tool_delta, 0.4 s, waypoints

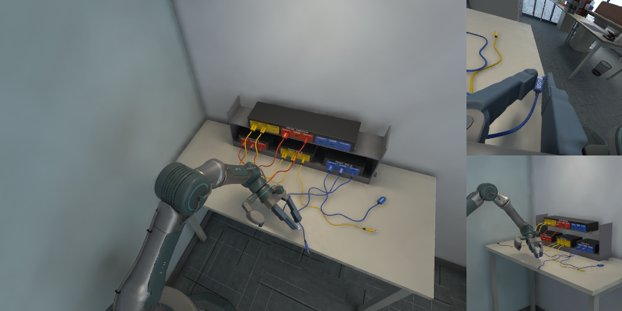R 107 884 377, 62 41 -67, -72 -4 -69, 14. Base. Camera 945, -10 77 63, 99 13 0

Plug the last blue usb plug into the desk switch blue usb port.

R554470475537469479491
